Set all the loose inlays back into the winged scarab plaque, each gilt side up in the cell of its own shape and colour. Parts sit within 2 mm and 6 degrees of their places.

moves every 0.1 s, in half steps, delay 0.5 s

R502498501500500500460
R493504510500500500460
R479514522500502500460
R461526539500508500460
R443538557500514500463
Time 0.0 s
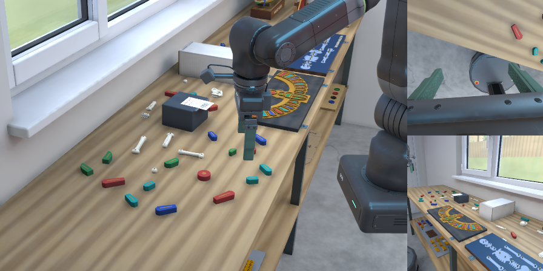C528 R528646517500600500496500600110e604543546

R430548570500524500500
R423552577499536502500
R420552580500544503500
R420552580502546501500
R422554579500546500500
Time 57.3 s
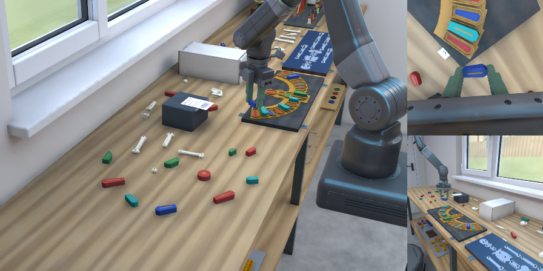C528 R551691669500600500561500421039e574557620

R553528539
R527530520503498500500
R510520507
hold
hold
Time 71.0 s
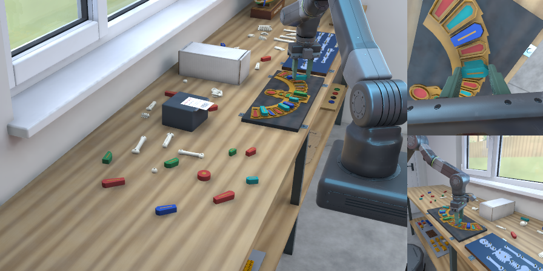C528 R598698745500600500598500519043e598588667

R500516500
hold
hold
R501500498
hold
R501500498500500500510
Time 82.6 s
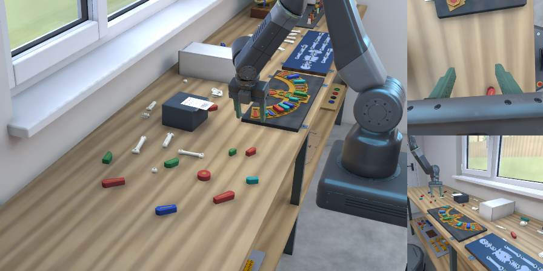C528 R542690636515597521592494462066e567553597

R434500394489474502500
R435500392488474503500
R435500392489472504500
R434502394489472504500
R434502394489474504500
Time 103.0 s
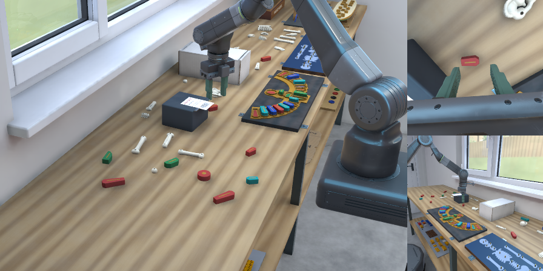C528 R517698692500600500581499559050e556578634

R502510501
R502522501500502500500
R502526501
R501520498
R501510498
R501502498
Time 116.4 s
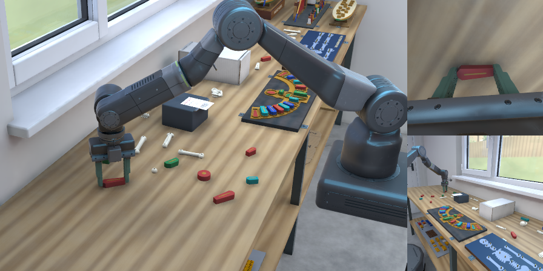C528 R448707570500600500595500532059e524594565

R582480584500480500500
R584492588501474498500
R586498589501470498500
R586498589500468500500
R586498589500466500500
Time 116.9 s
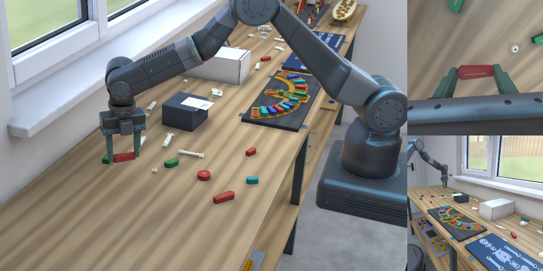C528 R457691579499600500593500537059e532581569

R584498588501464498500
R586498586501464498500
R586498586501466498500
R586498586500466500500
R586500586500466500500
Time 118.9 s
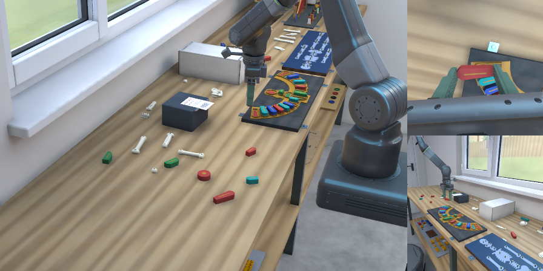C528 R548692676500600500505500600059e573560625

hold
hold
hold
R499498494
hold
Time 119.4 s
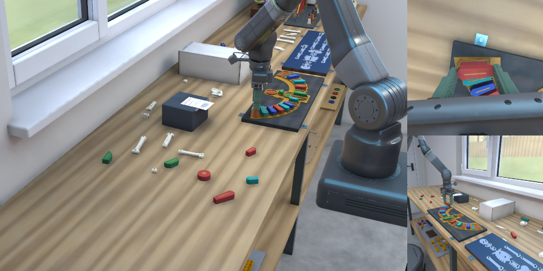C528 R551697679500600501504499600059e572563629

R501498496
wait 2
R501514496
R501528496
R502528497
R501516498
R501506498
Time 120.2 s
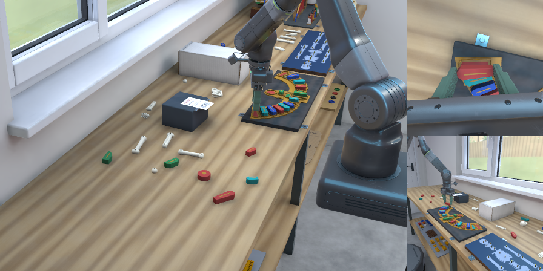C528 R551697679500600501504499600059e572563629

R501500498
R501500498
hold
R501500498502500501510
R501500498502500501509
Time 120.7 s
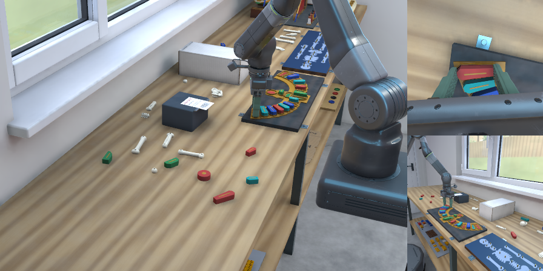C528 R551703678500600500504500600059e570566632

hold
R501500498500500500500
hold
hold
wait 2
R500478497
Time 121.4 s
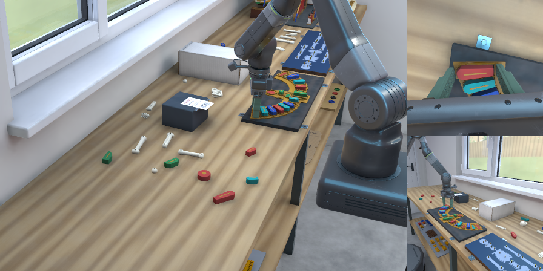C528 R551703678499600501504499600069e570566632

R497456490
R484446461500502500500
R469450427500504500482
R458466402500506500500
R452484390500508500500
R449496385500510500500
R448498382499512502500
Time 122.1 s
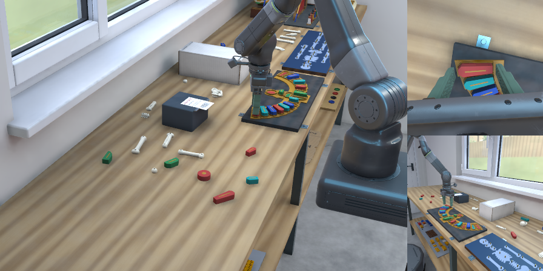C528 R550699678499600500504500600068e572563629

R450498383497512500500
R450500383497514500500
R449500385499514502500
R450500383499514502500
R450500383497514500500
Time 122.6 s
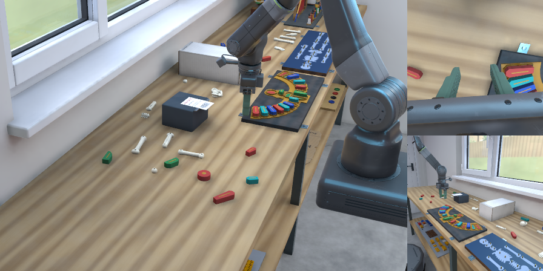C528 R539691652500600501511499599050e570555611

R449500385498512499500
R449500385500512500500
R449502385499512502500
R451518394497510500500
R458536409497506500500
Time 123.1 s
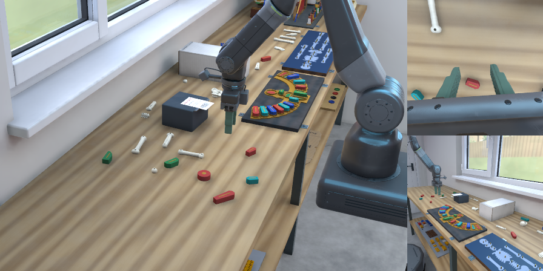C528 R524691618500600501525499597050e564553589

R474546441
R487542473
R496526492
hold
hold
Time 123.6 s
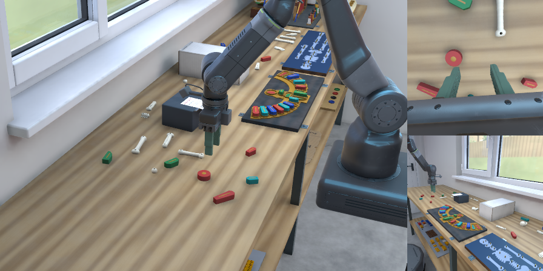C528 R511694588500600501534499594050e557557573

hold
hold
hold
R502498504
hold
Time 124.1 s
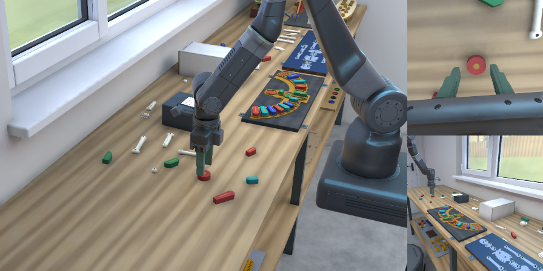C528 R508701582500600500535500594050e551561570

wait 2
R502512501
R500526503
R500528503500502500500
R502522501
R503512500
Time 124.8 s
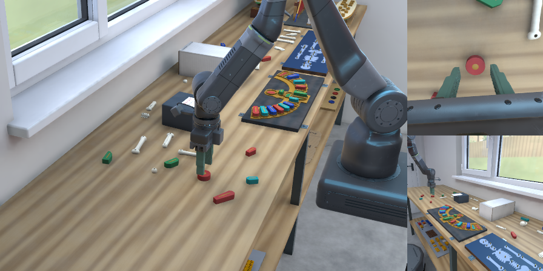C528 R508701582500600500535500594050e551561571

hold
hold
R502498501502500501477
hold
hold
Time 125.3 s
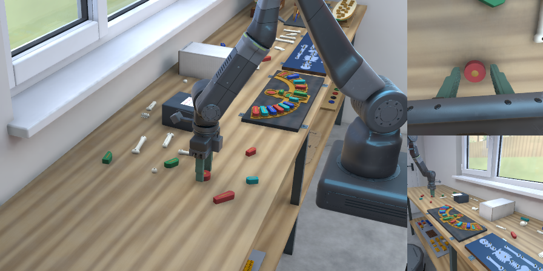C528 R508707582500600500536500593050e547565570

hold
hold
hold
hold
hold
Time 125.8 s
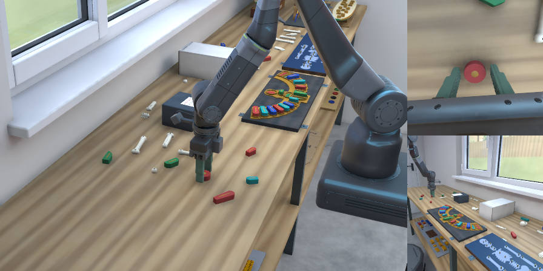C528 R508707582500600501536500593050e547565570

R503478500
R505456504
R512432521
R521420543
R534436575
R544462598
R549484611
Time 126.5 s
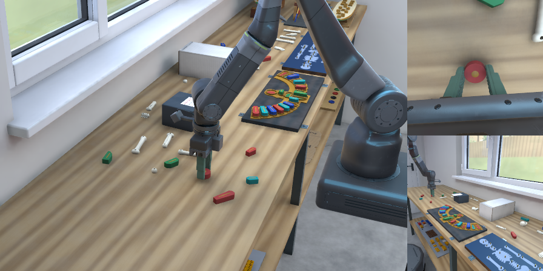C528 R508705582500600501536500593035e548564570

R553494614
R553500614
R553500614
R551500615
R551500615
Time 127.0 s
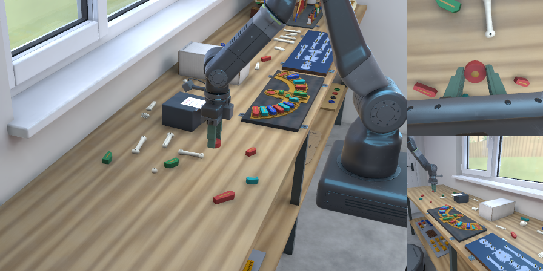C528 R516690600499600500535500593035e562554580

R553500614
R553500614
R553500614
R550500614
R550500614
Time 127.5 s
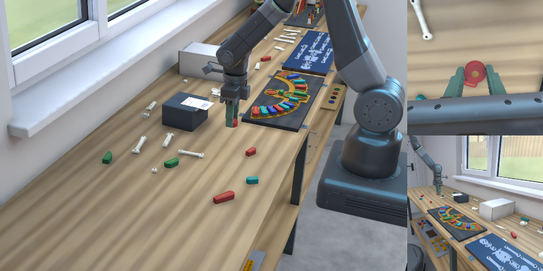C528 R531689634499600500536501593035e568553600

R551500615
R553500614
R551500613
R551500613
R551500613
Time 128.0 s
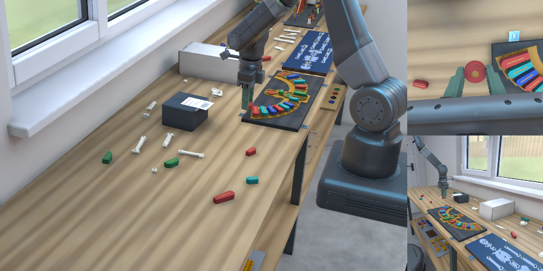C528 R543689662499600500536501593035e572555614

R551500613
R551500610
R548510603
R542524591
R528534560
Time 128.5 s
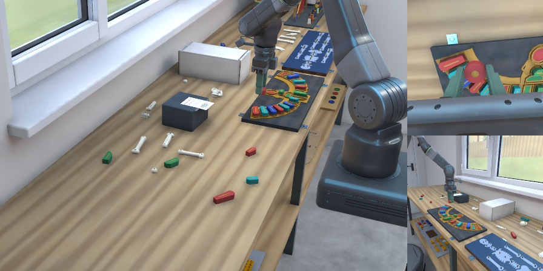C528 R558690697499600500536500593035e579564636

R514536528
R505522506
hold
hold
hold
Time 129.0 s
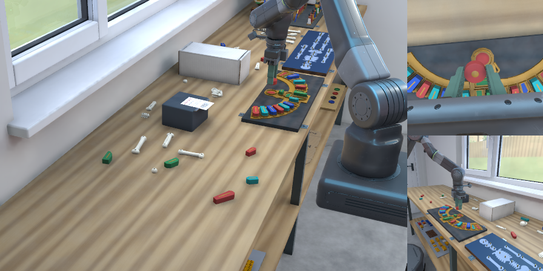C528 R568694721500600500536500593035e583574650

hold
R498496496
hold
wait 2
R500514497498500499500
R498528499497500498500
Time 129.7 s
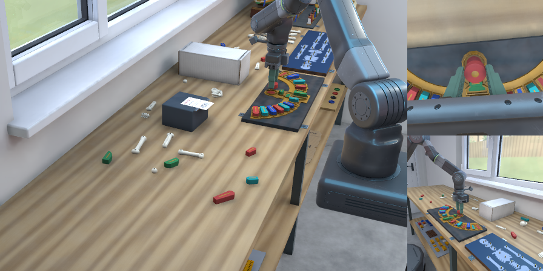C528 R569698724500600500536500593035e583578654

R498528499
R500518497
R501508496
hold
hold
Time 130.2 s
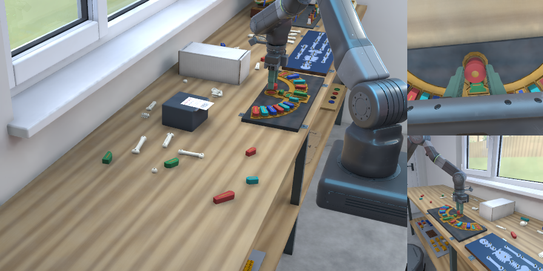C528 R569700723500600499536501593035e582579654

R501500498498500499510
R501500498498500499509
hold
hold
hold
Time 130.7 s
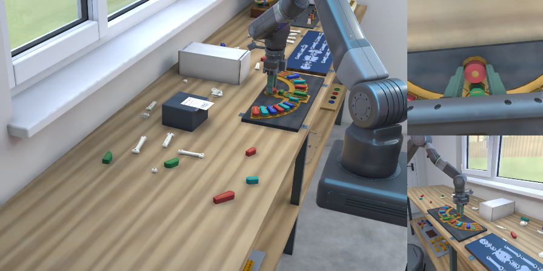C528 R569703723501600499536500593035e581582656

hold
hold
hold
R502500497
hold
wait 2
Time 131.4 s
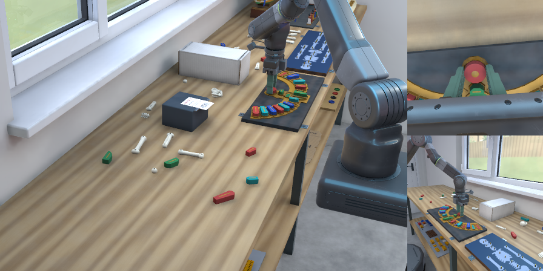C528 R569703723501600499536501593037e581582657

R500476497
R493454492
R473438473
R448436449500498500514
R424450428
R410472416
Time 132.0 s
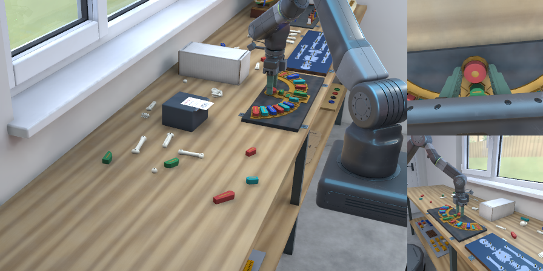C528 R569704723501600498536501593044e581582657

R407486411500498500500
R407488411
R407488411499496502500
R406488412500496503500
R407490411500496503500
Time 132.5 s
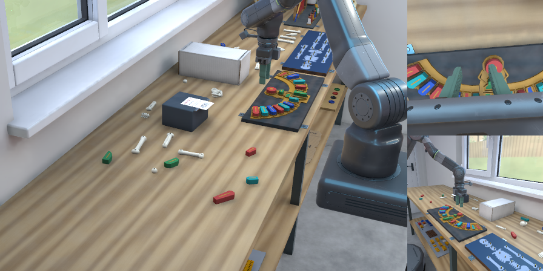C528 R556689711501600499535501594044e576571642

R407490411500496500500
R407492411500496500500
R405494410499496502500
R405496410499496502500
R407498411499496502500
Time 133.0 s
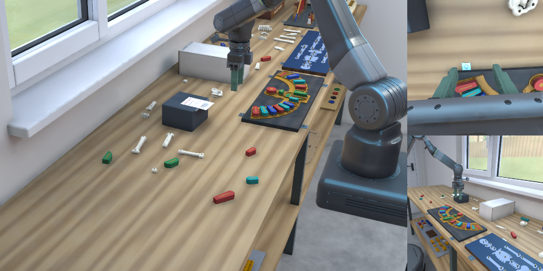C528 R533687690501600499532500595058e567567630

R406498412499496502500
R406500412500496500500
R406502412502496501500
R407504411500496503500
R407506411499496502500
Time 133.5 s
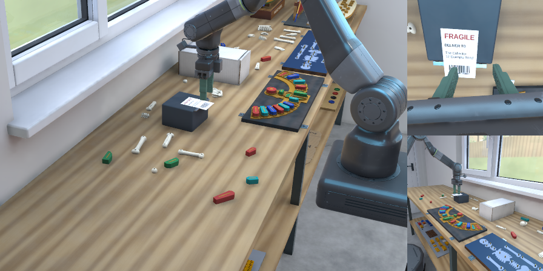C528 R507685665501600499529500596058e556566616

R406508412499496502500
R407508414499496502500
R408508412500496500500
R408510412
R407514414499498502500
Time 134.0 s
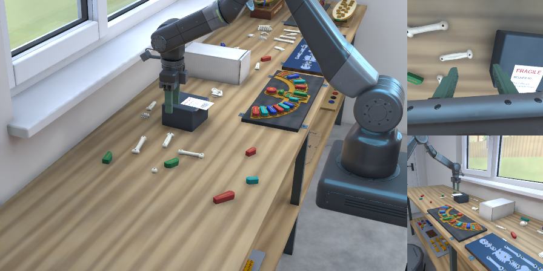C528 R481686641501600500525500597058e544571603

R416530422499498502500
R430546433
R457552458
R482544481
R495526496
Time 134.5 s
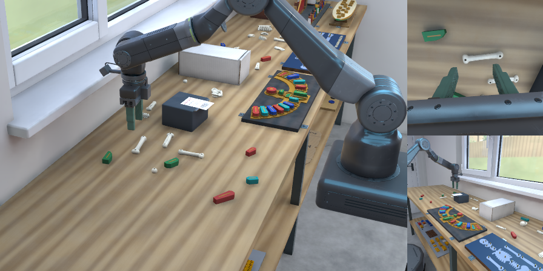C528 R455689617501600500522500598058e531583590

hold
hold
hold
hold
hold
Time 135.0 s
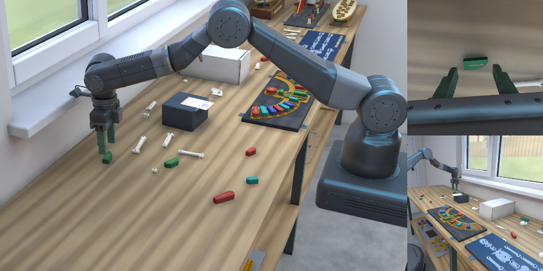C528 R440700602501600500521500598058e520600582

R505498504
hold
hold
hold
R500512503502498501500
R498526503
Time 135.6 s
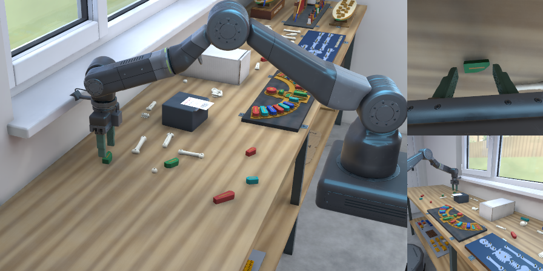C528 R439701602501600500521500598058e520600582

R499530502
R502522501
hold
R502502501
hold
R503498500500502500481
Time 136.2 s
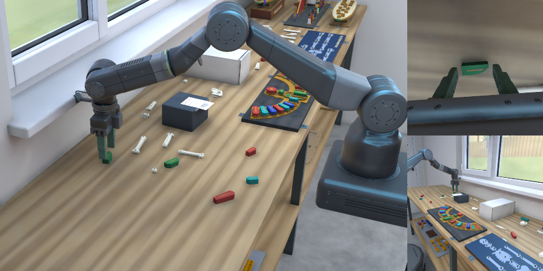C528 R439705603500600500520500598058e519603583

R503498500
hold
hold
hold
hold
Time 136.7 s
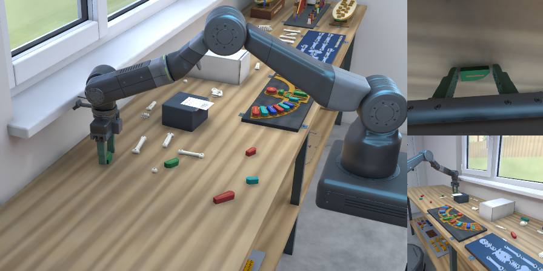C528 R439707603500600500520500598058e518604583

hold
hold
R502478501
R503456502
R509438504
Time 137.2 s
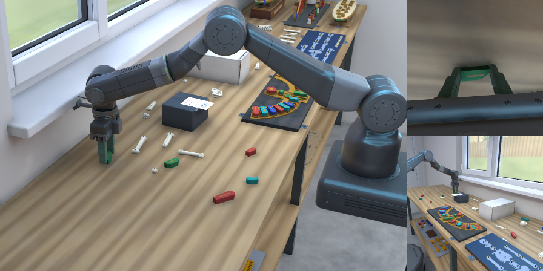C528 R439707603500600500521500598047e518604583

R519432512
R545434531500504500500
R572444551500510500500
R591462565500516500500
R600480570500520500500
R602488571500524500500
R602488571500530500500
